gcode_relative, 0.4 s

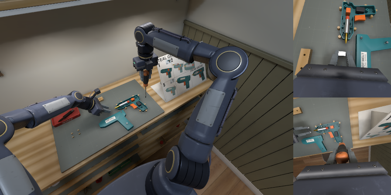R 490 -293 1051, 0 0 -100, -3 -100 0, 33. L 563 -58 834, 4 -57 -82, -100 -7 0, 23. Base. Camera 41 -40 1488, 56 -33 -76, -50 -87 0

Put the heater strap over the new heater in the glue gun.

T1 G91 G1 X0.0 Y0.0 Z0.0 A0.0 B0.0 C0.0 S0.3
T2 G91 G1 X-2.4 Y-33.3 Z29.0 A0.0 B0.0 C0.0 S0.0
